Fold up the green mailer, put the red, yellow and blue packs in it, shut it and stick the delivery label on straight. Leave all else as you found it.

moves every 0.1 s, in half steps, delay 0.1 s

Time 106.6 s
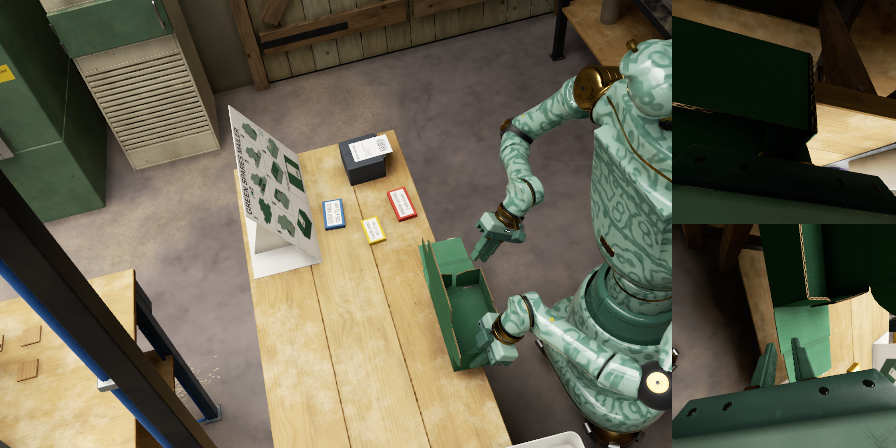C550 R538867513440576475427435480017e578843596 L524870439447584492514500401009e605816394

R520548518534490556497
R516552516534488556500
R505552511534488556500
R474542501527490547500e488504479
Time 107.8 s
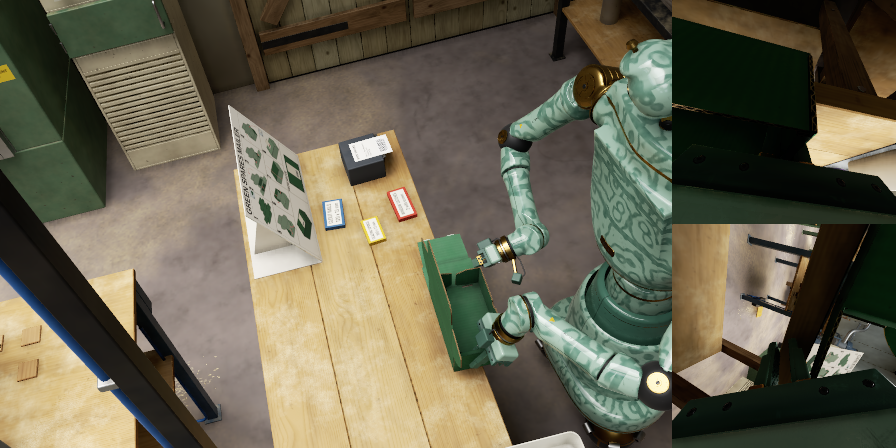C550 R523882515407534486478419446014e576844591 L524870439447585493515500401009e605816394

R499456508473510505511
R499446510465510504500
R495444510465510504508e504494519
R480438500465510506500e495494506
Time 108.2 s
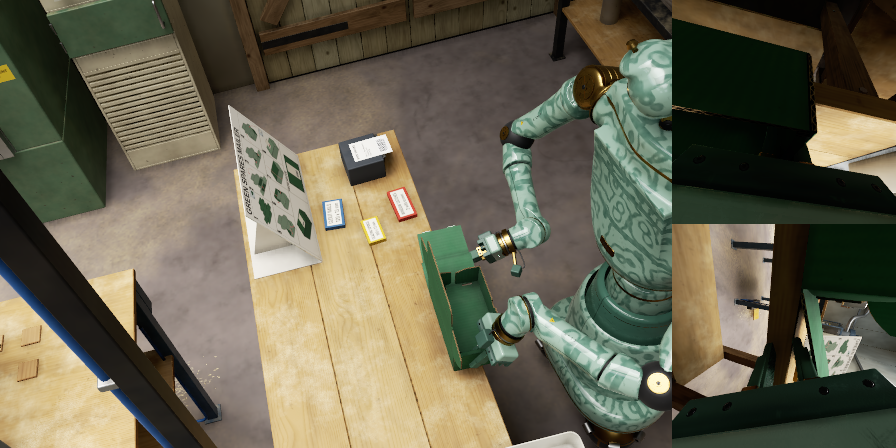C550 R522873517405528486478408467032e578843595 L524870440447585494515502401009e606816394

R467432487465510506508e489496491
R475430467465508506500e491506473
R491434451467508505505e496516457
R503444432478506504500e496524437
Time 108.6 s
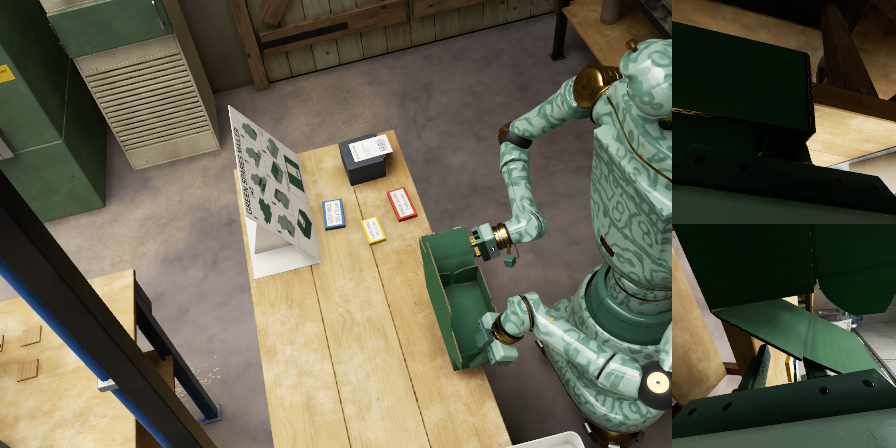C550 R518861512403521486480403489045e577843593 L524870440447585494515502401009e606816394

R504456426492502503505
R489474447516496504500
R477488473534492505508
R481498486548490505500
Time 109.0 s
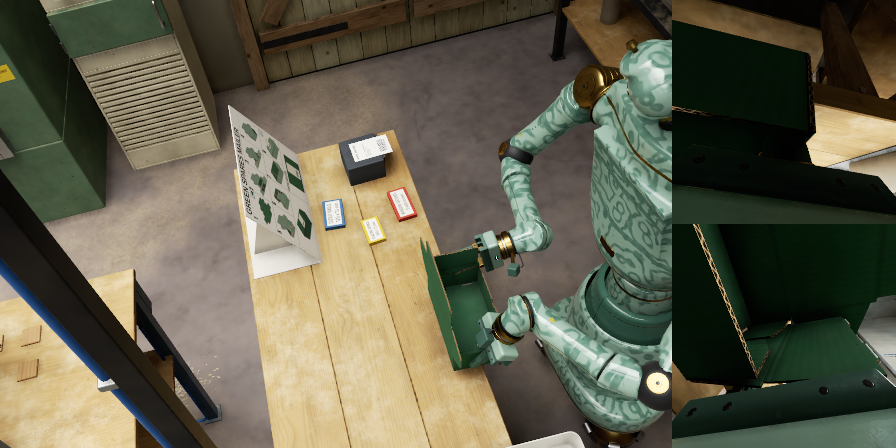C550 R517853500403519486483402488057e575846581 L525870440447585493515501401009e605816394

R491500485554490504505
R498500484550490503500e473482485
R502504482546488503500
R504508482544488501500
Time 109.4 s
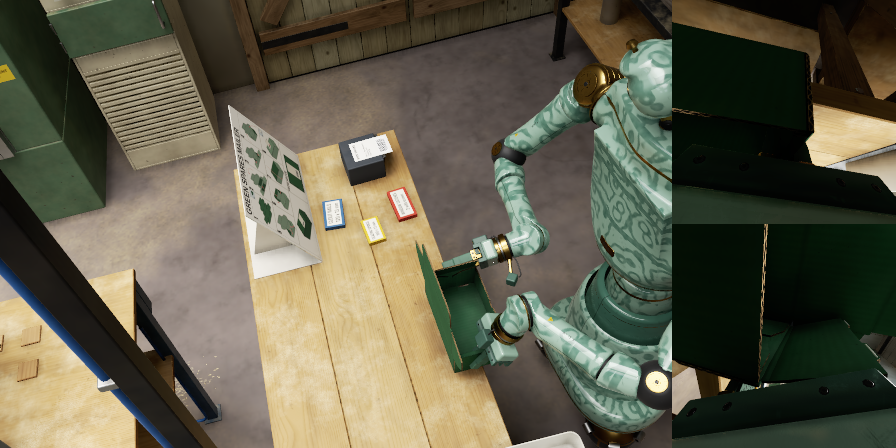C550 R515852498403519487489412454062e569843578 L525870439448585492517500401010e605816394

R504508482544488501500
R504510484544488501500
R503514486544488501503
R503516488545488495500
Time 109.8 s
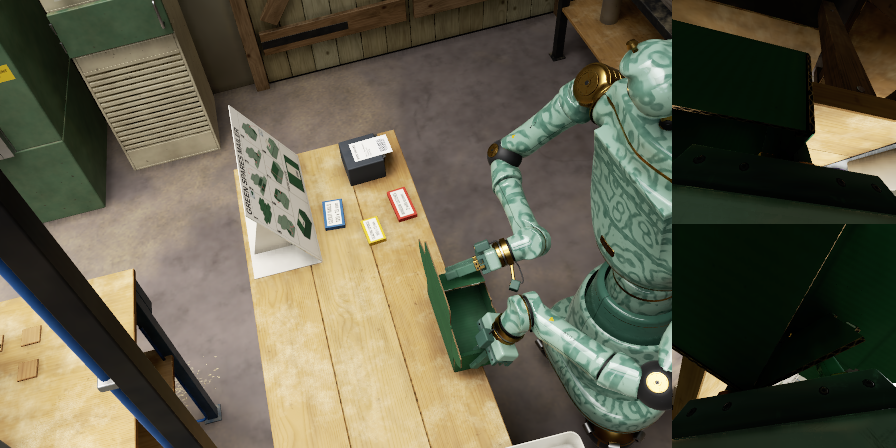C550 R516854495404523486494430429062e566841575 L525870439447585492515500401009e605816394

R505520490544488486500e481482490
R505522492542486482500
R505524494539486474493
R498528498537484452500
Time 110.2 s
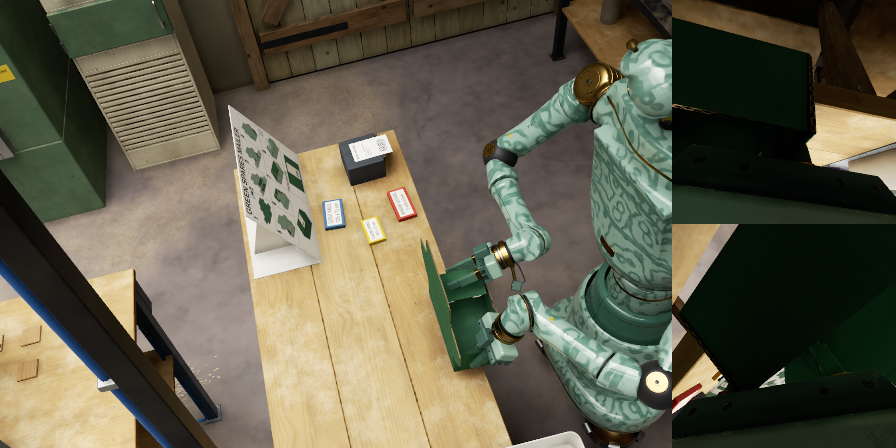C550 R516858493407536487496456410065e562837572 L525870439447585492514499401009e605816394

R492526499539482434479
R478524500542474440500
R468524499543464456490
R473522505535466469482
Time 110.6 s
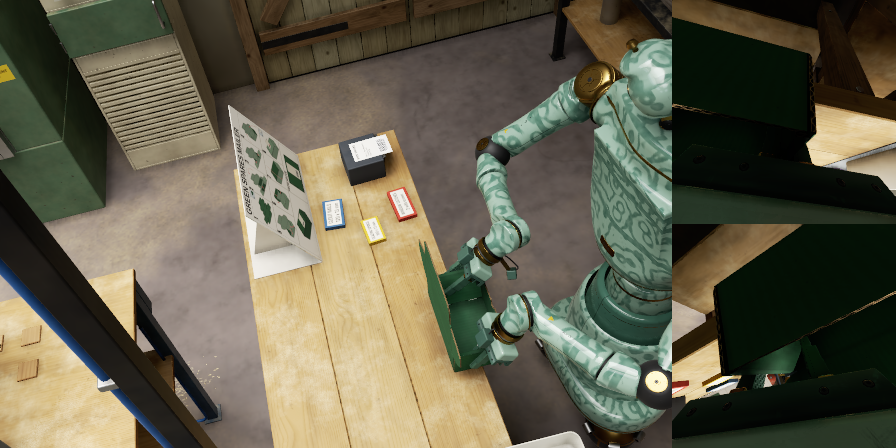C550 R514863492431571489500485401036e557831570 L525870439448585491516499401009e605816394

R487518509527474477478
R499510510514486483500
R501508514507496489490
R500506516505502490490
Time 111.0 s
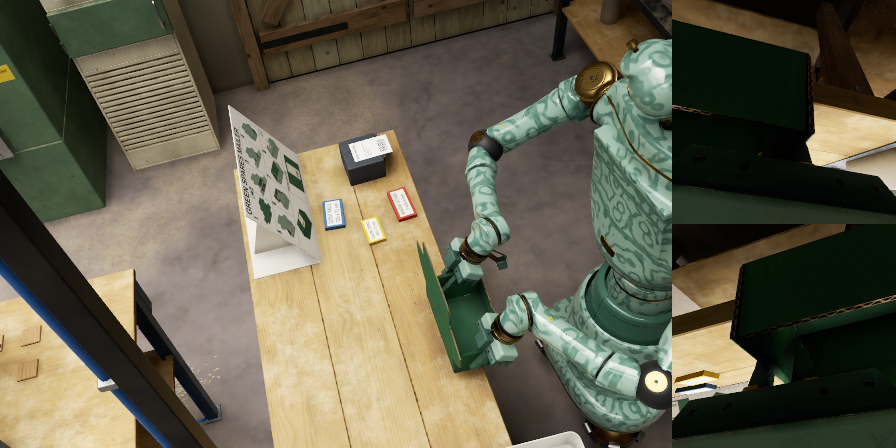C550 R512865493444582490515498401023e552825570 L524870439448585491516499401009e605816395

R500504516507502493490
hold
hold
hold
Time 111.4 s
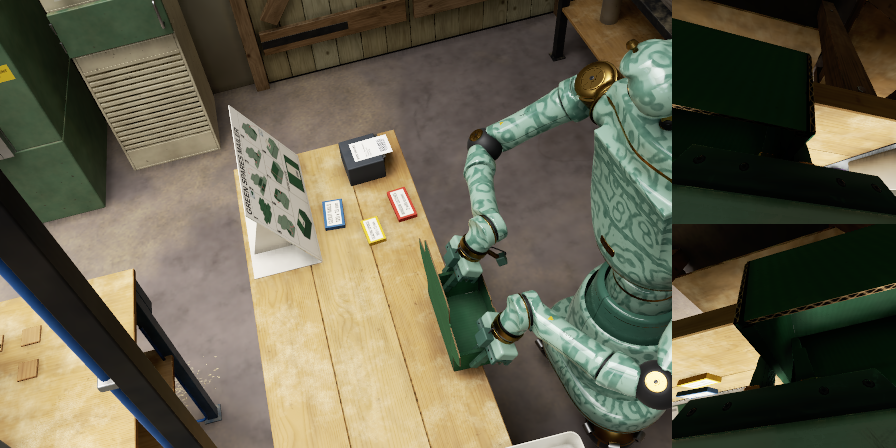C550 R513865494448585490516498401021e552824571 L525870440448585492515499401009e605816395

hold
R493502509
R493500509504502500510
R493498509
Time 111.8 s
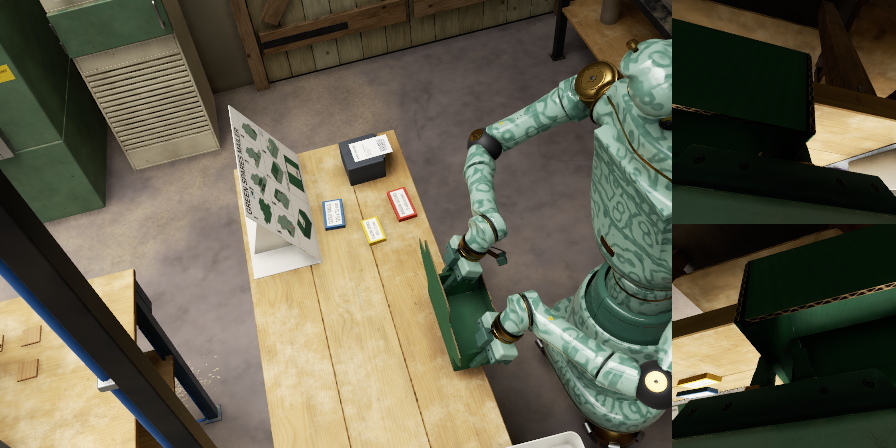C550 R513865494448585490516498401022e552824571 L525870440448585492515500401009e605816395

R498496504
hold
hold
R498500502502502502492
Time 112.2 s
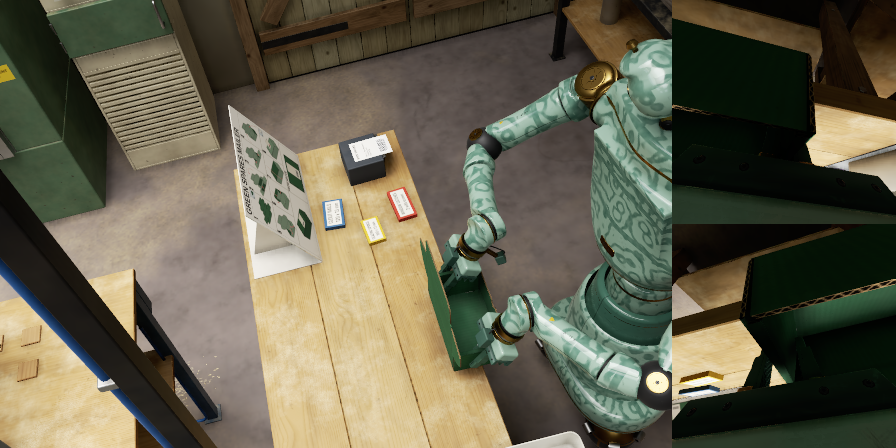C550 R513864495448585492515500401031e552824571 L525870440447585493515501401009e605816394

R498500502502502502469
hold
hold
hold
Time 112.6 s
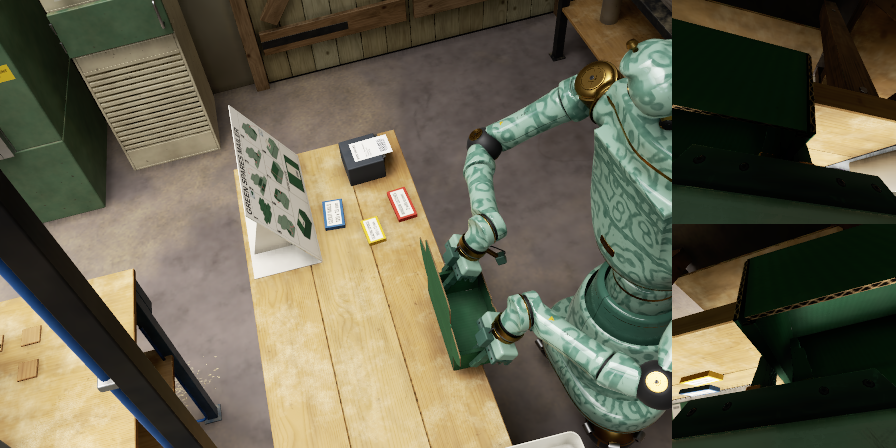C550 R513864495448585491515499401018e552824571 L524870440447585493515501401009e605816394

R498502504
hold
hold
R498502502502500500500
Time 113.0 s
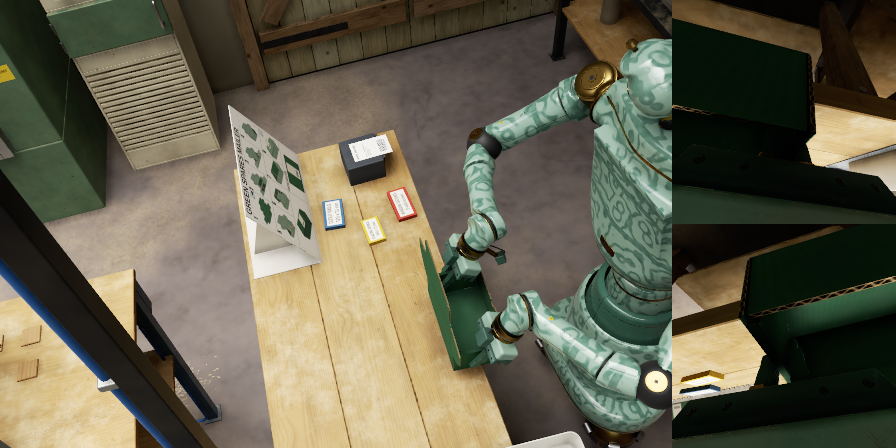C550 R512864495448585491515499401013e552824571 L524870440447585492515500401009e605816394

hold
hold
hold
hold
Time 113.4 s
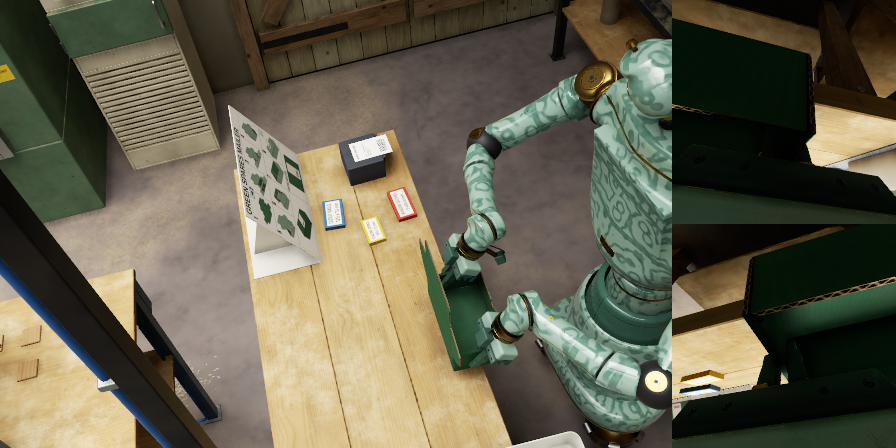C550 R512864496448585492515500401009e552824571 L524870440447585492515500401009e605816394

B501499500
B504496501
B508491502
B512485502
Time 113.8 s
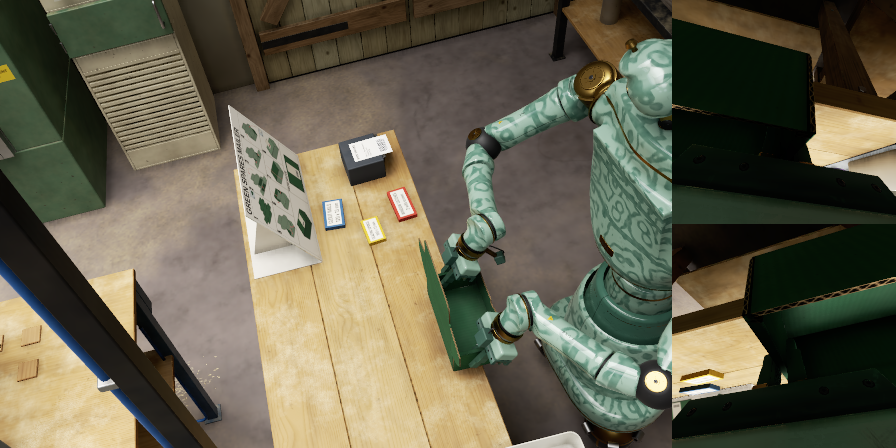C550 R511864496448585492515500401009e551824571 L524870440447585492515500401009e605816395

B516480502
B519477503
B521474504
B523472504
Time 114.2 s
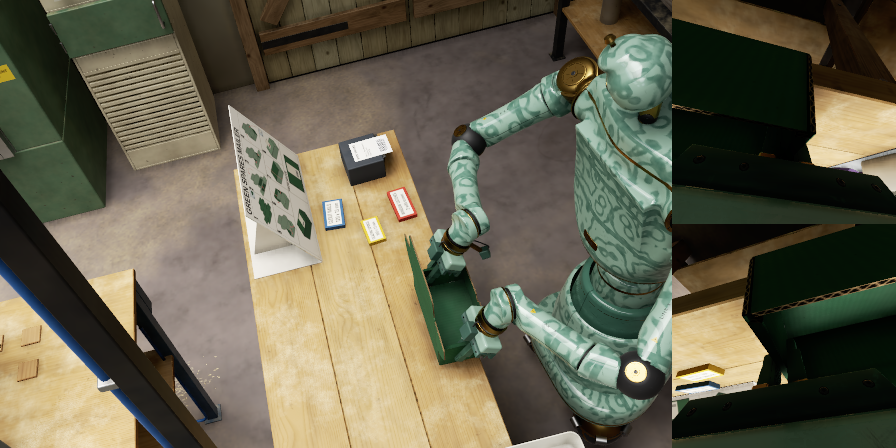C550 R501864502448585491516500401009e539824578 L514870446448585491516500401009e595816402

B525471504
B525471504
B524472504
B522474504
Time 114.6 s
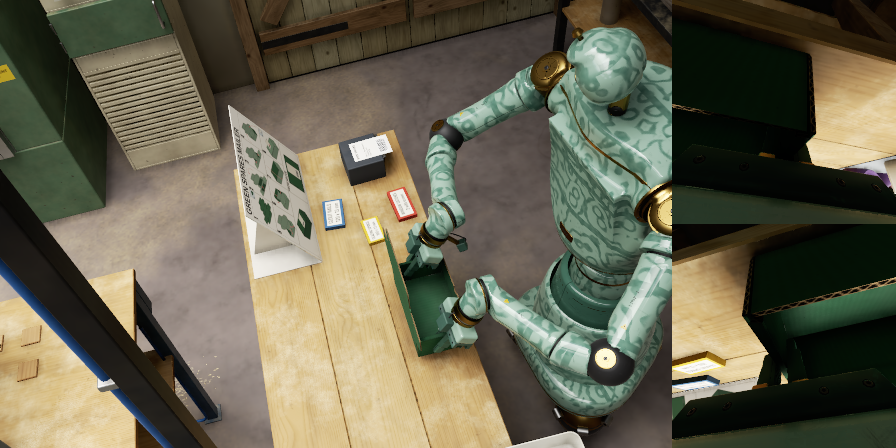C550 R490864508449586491517500401009e529824583 L503870452449585491517499401009e586816408

B520476504
B517480503
B513485502
B509489502
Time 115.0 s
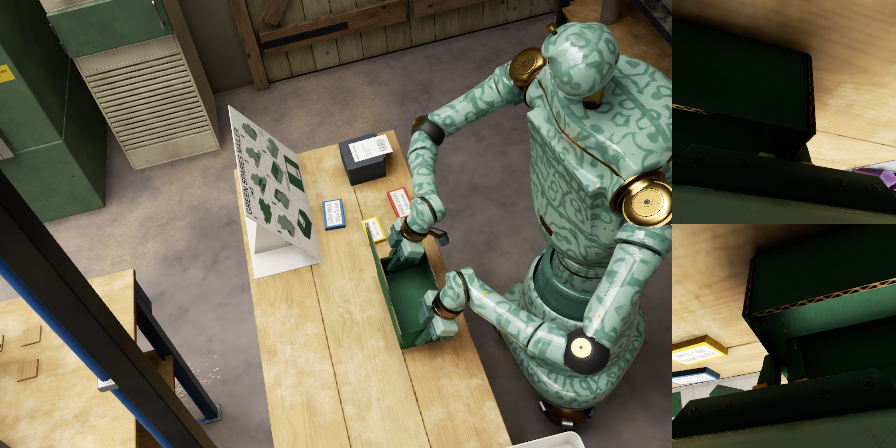C550 R480864513449586491518500402009e517824589 L494870458449585490518499402009e576816415

hold
hold
hold
hold
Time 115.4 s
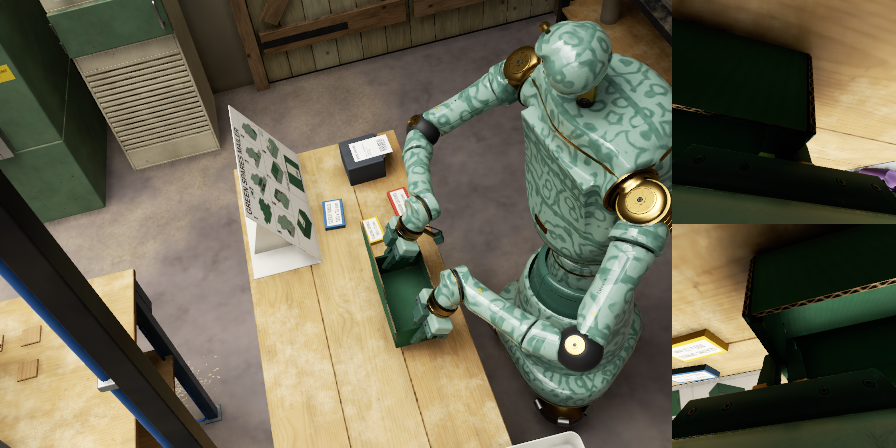C550 R478864514448585491518500402009e514824591 L492870459448585490519500402009e573816417

hold
hold
R500508496500500500506 L500500500500500500500
R501516494
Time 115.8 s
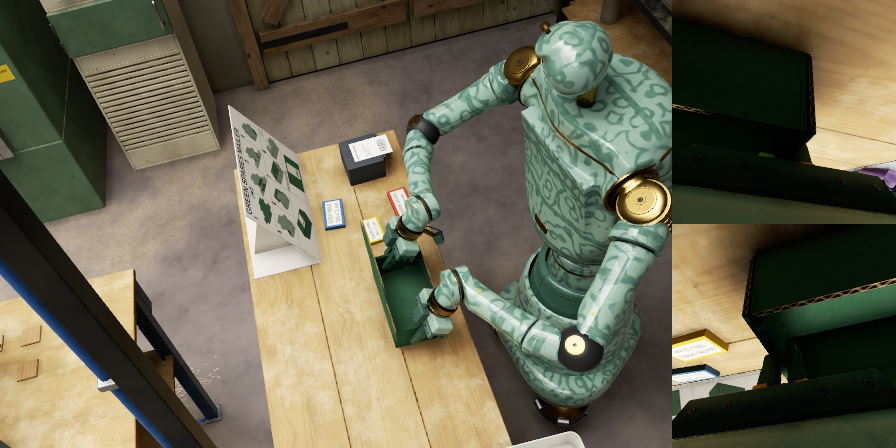C550 R478864514448585491518500402009e514824591 L492870459449585490519499402009e573816417

R503522492500498502500
R503524490
R505522490498500500500
hold
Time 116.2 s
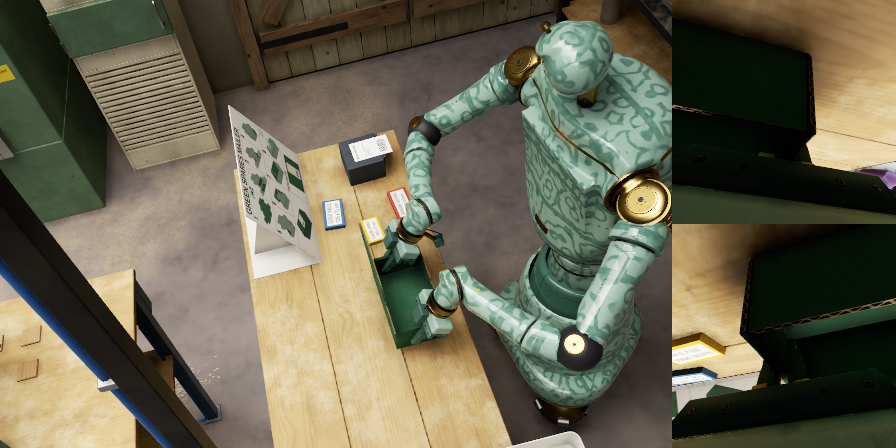C550 R477867514447585491519501402010e515825590 L492870458450586489519499402009e573816417

R505510494498500498506
hold
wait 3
R505500494498500500518 L500496504502502504519
R505492494
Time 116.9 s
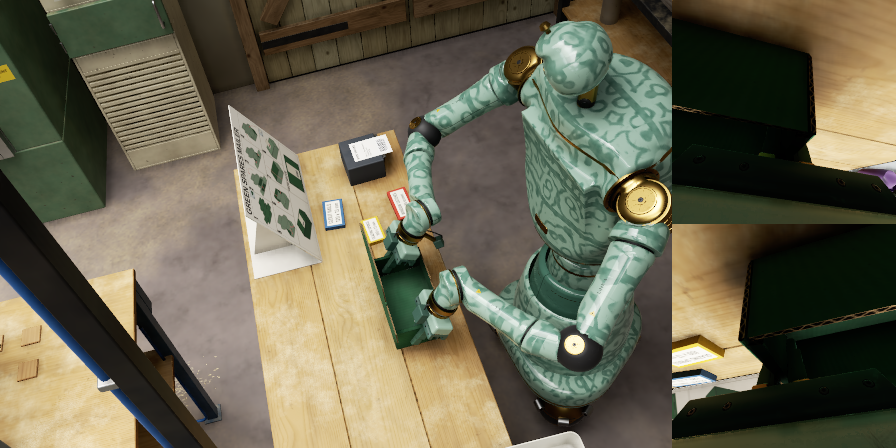C550 R477867513448585491519501402010e515825590 L492870458450586489519499402009e573816417

hold
R504488500 L504494500
R522462504 L516468504
R541430508500500498500 L528438505
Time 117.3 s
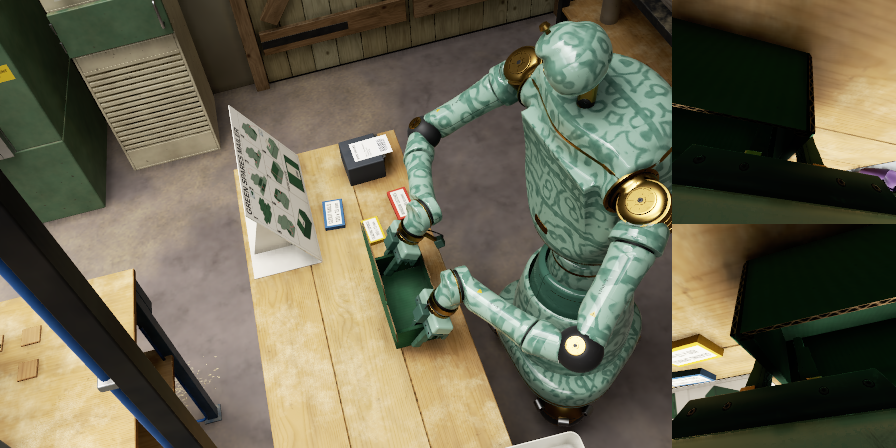C550 R478865513448585490519500402028e514824590 L492869459449585490518500402028e574815415

R550418517500504498500 L536424504500498500500
R545428527498514496500 L534426503502496496500
R533454550493534487500 L526436497513490489500
R521480573490552479500 L517442488524480480503
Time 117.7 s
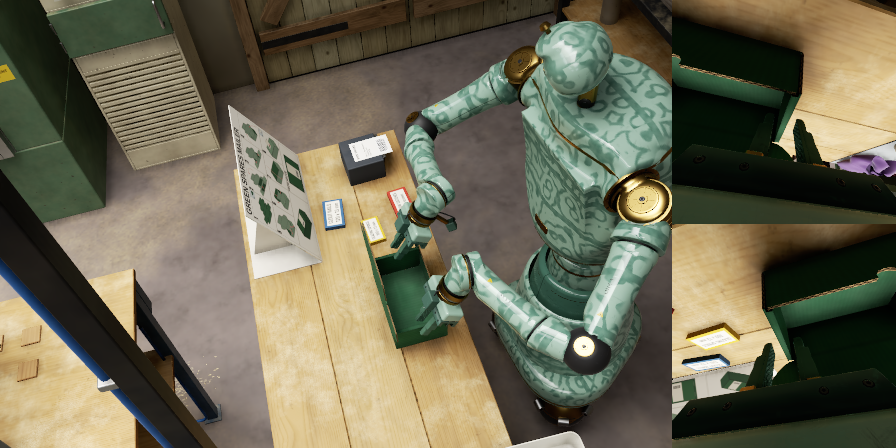C550 R487852516448585491515499401028e513821591 L498856460449586491520501402028e575810412

R515496584488562477500 L510448481537470474500
R513502586488564477511 L506452479545464468505
R511510586488564477500 L505456474548462467500
R511516588487566474517 L502456476546464467507
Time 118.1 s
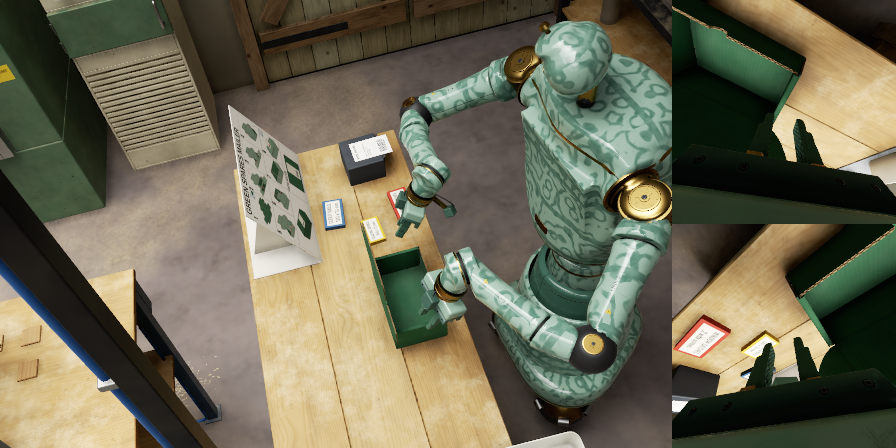C550 R491850534462592502469489405039e511814605 L501844456467594507543522412028e576800408

R509522591487570474500 L502454478546464467500
R508526595487572472516 L502454478546462467500
R506530593487570474500 L500454478547462469500
R507530587485568474516 L498454480547464469504
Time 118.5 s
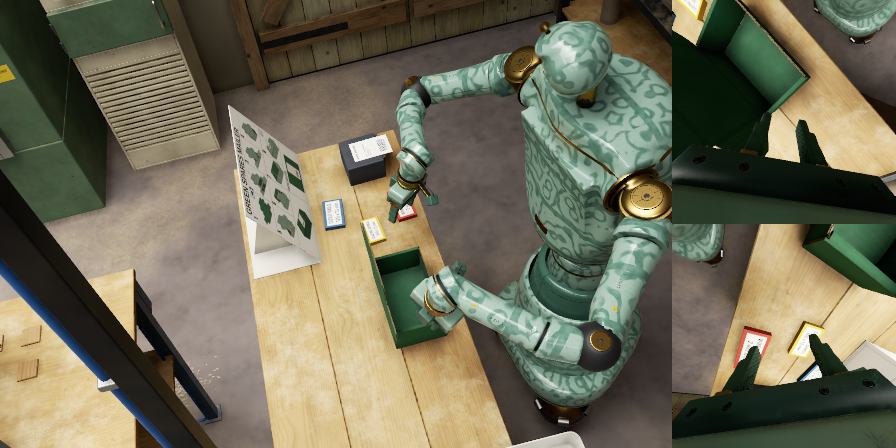C550 R492854550478597506431489428070e514811617 L501836452482594529567533434035e576796407

R505530585486568476500e547498575 L494452481548464467500
R504528579488562479500 L489452485548462465500
R503518551491538485500 L481454492548462467500
R502506518497514494500 L470458499545464468500
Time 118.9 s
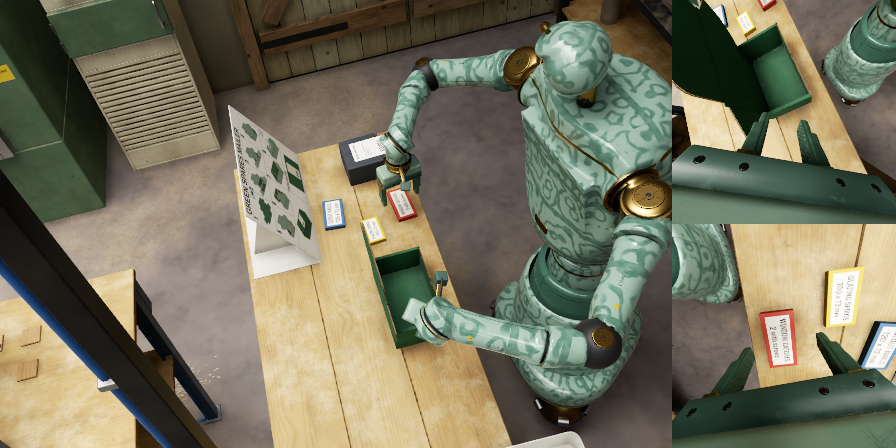C550 R493860568497600501405498469086e523810633 L500826448491582556589532468039e575792407

L457460506543466470500
L446462513543466470500e456518536
L442460518545464468500e453532545
L444466518543464470500e457534544
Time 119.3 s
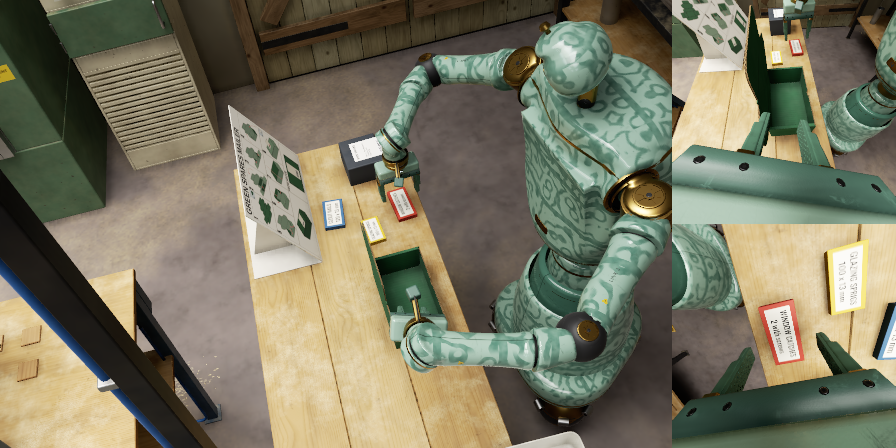C550 R493861570500600500403500475086e525810635 L490816449489559580599513504039e566795414

L463478512528478481500
hold
hold
hold
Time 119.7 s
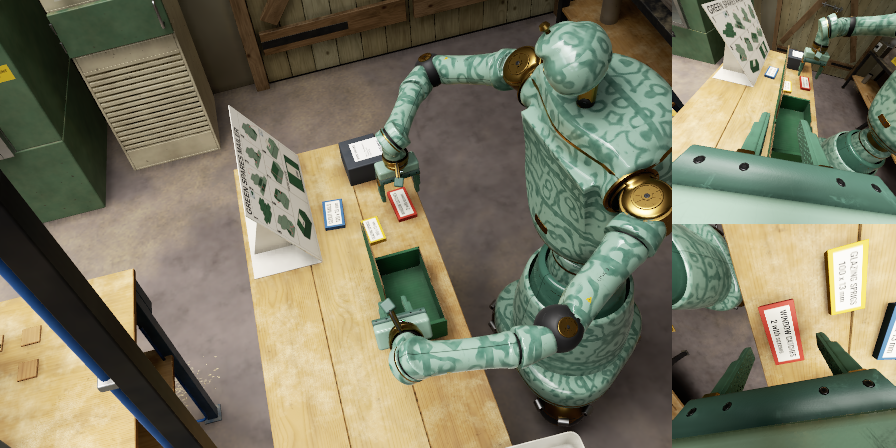C550 R493861570500600500403500475086e525810635 L483813451484547587598499518039e562797419

R502522500
R502546500
R504556498
R504550498
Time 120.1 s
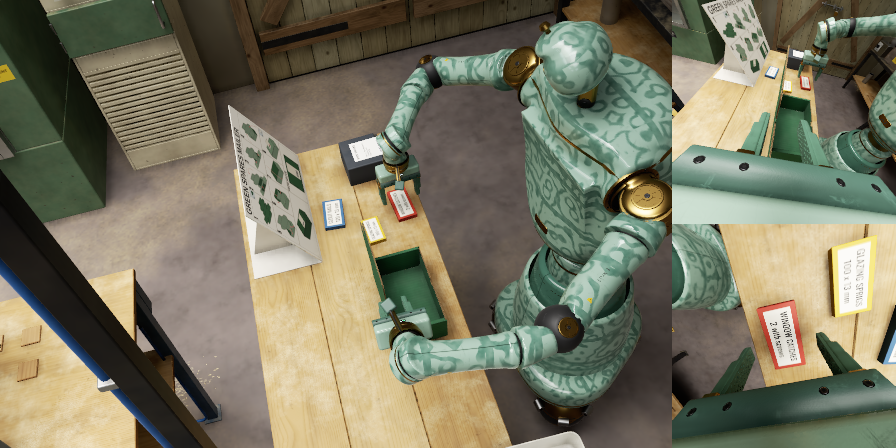C550 R493866570500600500403500475086e525812635 L483813451484547587598500518039e562797418

R504534498
R502516500500502500460
R500504500
hold
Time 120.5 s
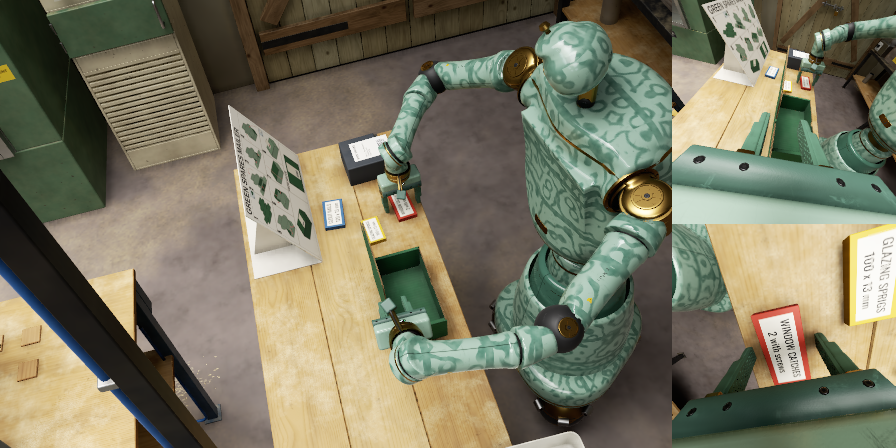C550 R494873570500600500403501475067e527816634 L483813451484547587598500518039e562797418

hold
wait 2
R502494500500500502490
R502466500
R500434498500500500500
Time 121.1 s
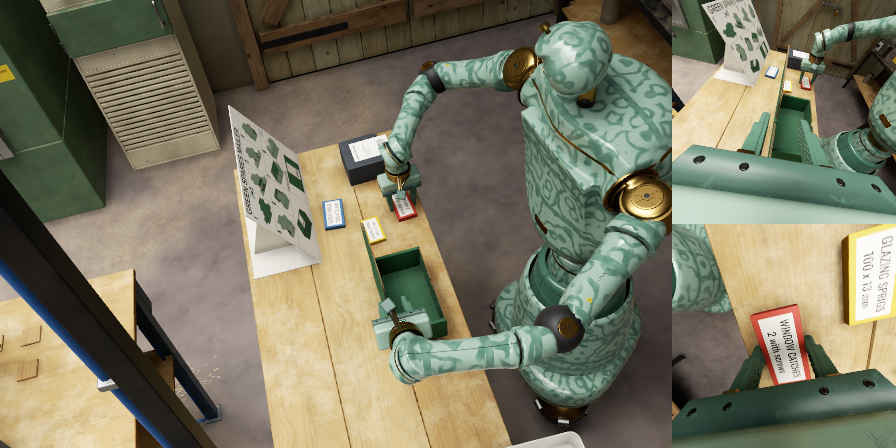C550 R494872570500600500403500476054e527816634 L483813451484547587598500518039e562797418

R498420482
R496424459
R495438427500502498500
R494448403
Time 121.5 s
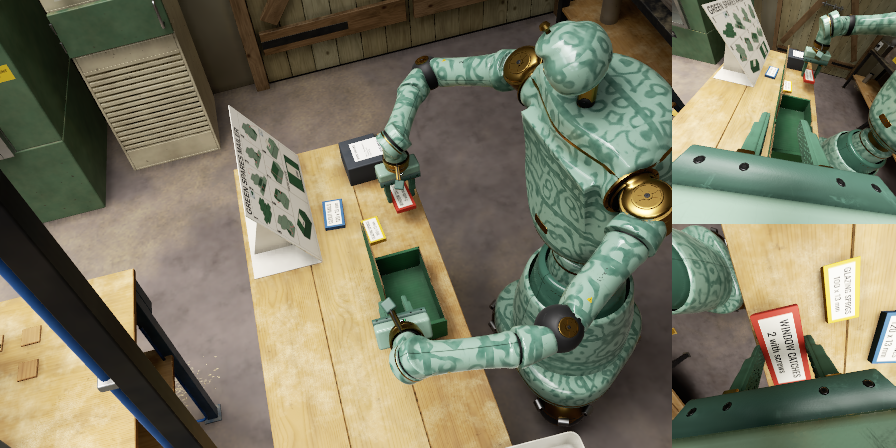C550 R493856562500600500403500477054e519809629 L483813451484547587598500518039e562797418

R496456387500502500500
R496460381500504502500
R496468379e458488385
R499478377e468492382
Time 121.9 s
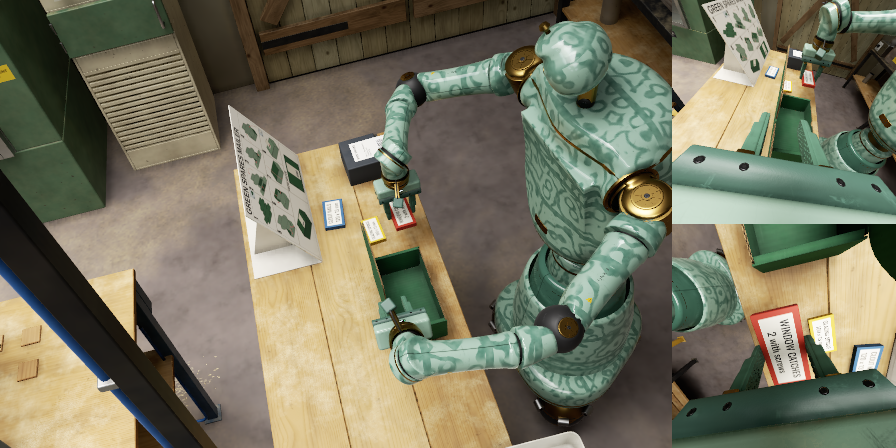C550 R492848537500600500402500479054e508805606 L483813451484547587598500518039e562797418

R501490375500502500500e480496379
R501496371
R503500372498502502500
R503502374
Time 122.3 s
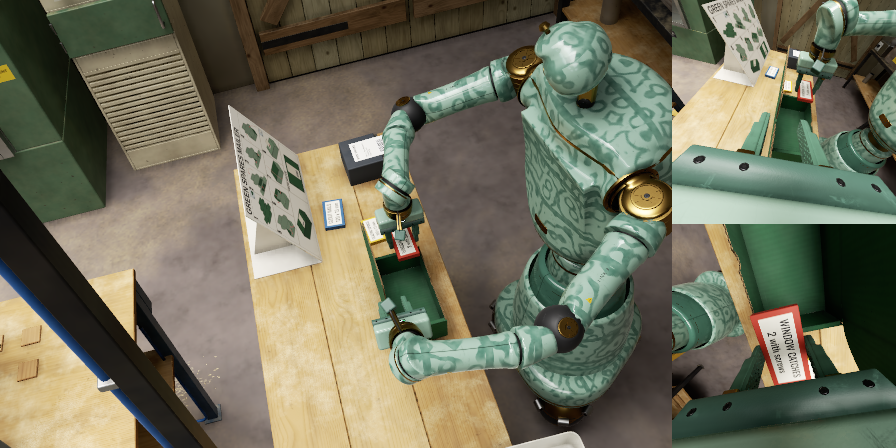C550 R492847514501600501402501480054e505804587 L483813451484547587598500518039e562797418

R503502372498502502500
R502502380498502502500
R504502424
R503500472
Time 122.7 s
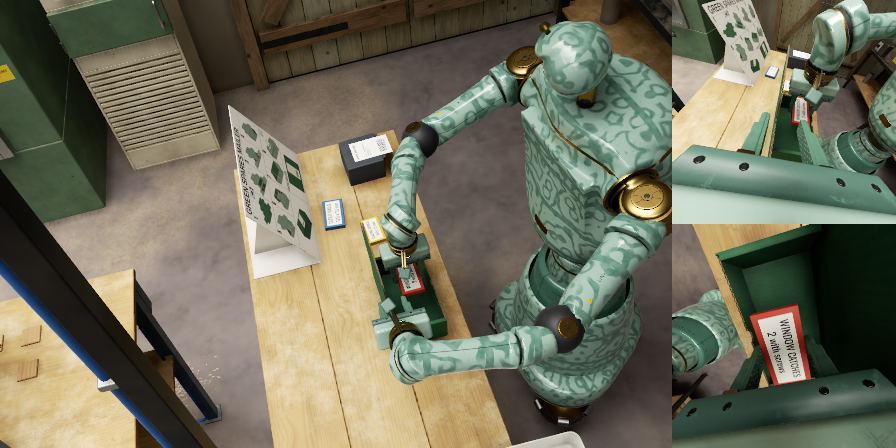C550 R493848489501600501402501481054e510802560 L483813451484547587598500518039e562797418

hold
hold
hold
hold
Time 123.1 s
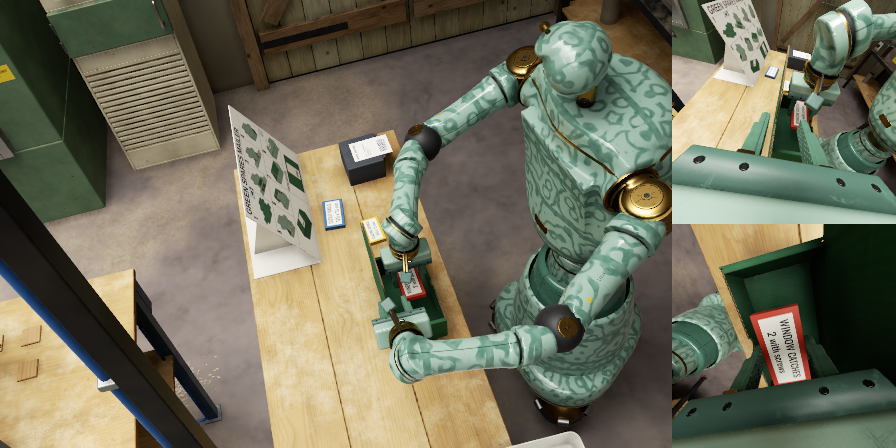C550 R493848488500600500402500481054e511802557 L483813451484547587598500518039e562797418

R500542500
R500582500
R502600500
R502588500
